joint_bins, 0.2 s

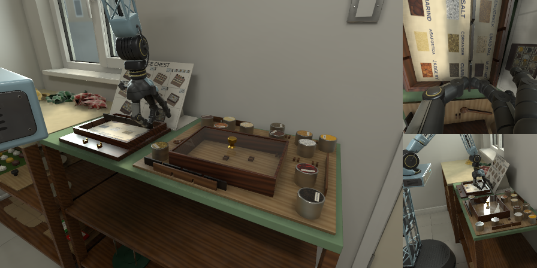R joints -30 44 -4 119 1 11 14, 594 253 67, 13 2 -99, 97 21 13, 0, tips 0 -12 174, 30 96 176, 0 9 177, -30 96 176. Torso joints 577. Base. Camera 94 -457 381, 69 60 -40, 66 -76 0

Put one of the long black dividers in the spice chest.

129 130 129 128 128 125 127 0 128 128 128 128 128 128 128 128 128 128 128 128 128 128 128 128
